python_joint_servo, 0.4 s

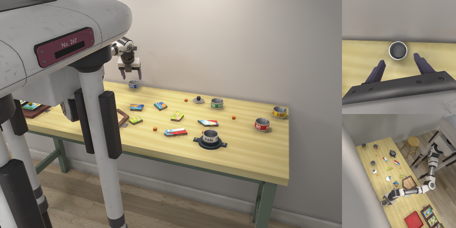R joints -54 82 79 75 -65 -79 143, 914 199 81, 39 10 -92, 27 -96 1, 78. Torso joints 606. Base. Camera -368 -522 663, 81 31 -49, 35 -94 -1
arm.servo_j([-0.935, 1.426, 1.384, 1.315, -1.142, -1.375, 2.504])
arm.gripper.move(0.078)
torso.move(0.606)
base.move(0.000, 0.000, 0.000)

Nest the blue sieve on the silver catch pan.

arm.servo_j([-0.888, 1.422, 1.380, 1.218, -1.141, -1.348, 2.550])
